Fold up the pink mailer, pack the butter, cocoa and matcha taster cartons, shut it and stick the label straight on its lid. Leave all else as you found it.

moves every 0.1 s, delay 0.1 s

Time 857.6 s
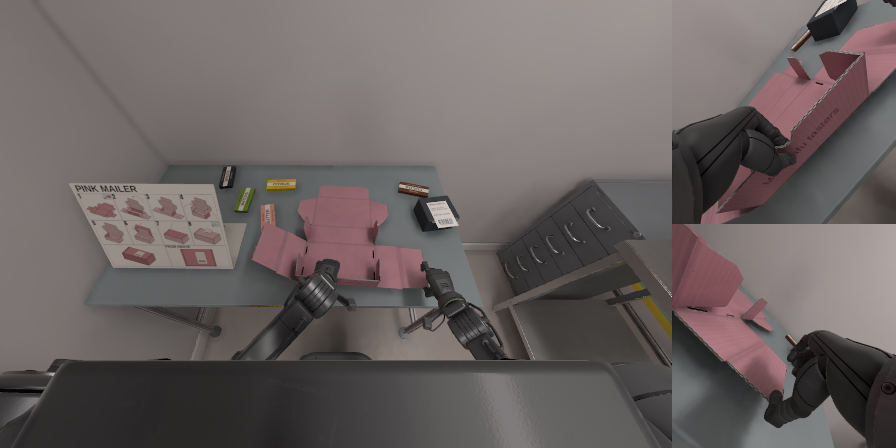C556 R567664311495591542490458590029t513511591i513567591m505537562r492534556l482533550e588606205 L497657308499600503478503403000t512469604i517458605m504459603r489462601l476460592e435623234 E500556

hold
hold
R500508492500503500500 Lm502505497
R500516486500505500500
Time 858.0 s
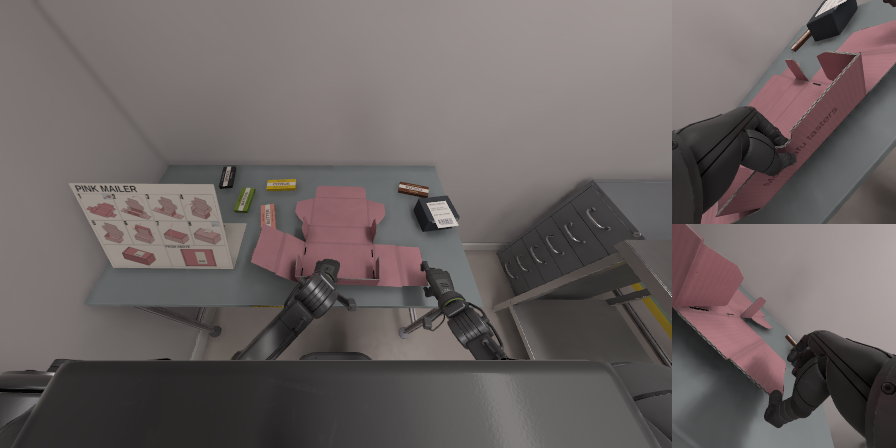C556 R567664311495591542490458590029t513511591i513567591m505537562r492534556l482533550e588606205 L497657308499600503478503403000t512469604i517458605m502460603r491462601l476460592e436623234 E500556

R500519490500505500500
R500516500
R500511513 Lm500506496
R501507520 L500501500
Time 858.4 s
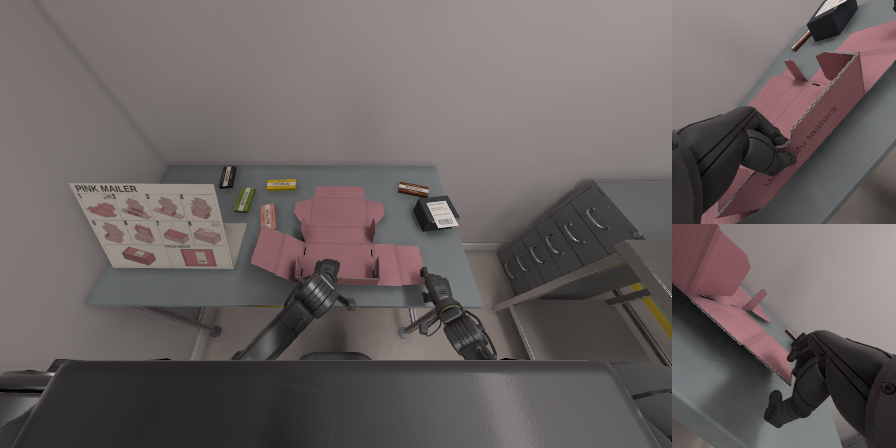C556 R567670309497590543495457590029t513511591i513567591m505537562r492534556l482533550e581610204 L497657308499600504478503403000t513469604i517458605m505460603r491463601l476460592e436623234 E500556

R502502519 L500507499501500500500
R501499513 L500515498503500500500
R499494506 L499523497505500500500
R496490502 L499527496506500500500t502474488m498507496r500503497
